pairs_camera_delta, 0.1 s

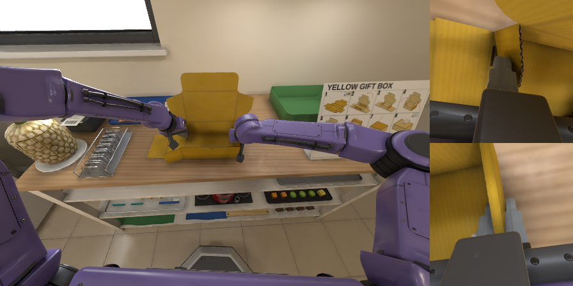R 101 -13 646, -1 14 99, 100 -2 1, 14. L -134 -40 646, 28 22 93, 95 -23 -23, 0. Base. Head 2 48. Camera 501, 0 -67 -74

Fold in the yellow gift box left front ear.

R: position x=-1 y=+3 z=+4 rotation rx=+0.5 ry=+0.2 rz=+0.3 grip=-4 | L: position x=+37 y=-11 z=+9 rotation rx=+0.0 ry=-8.2 rz=+7.4 | base forward=+0 left=+0 turn_left=+0.0
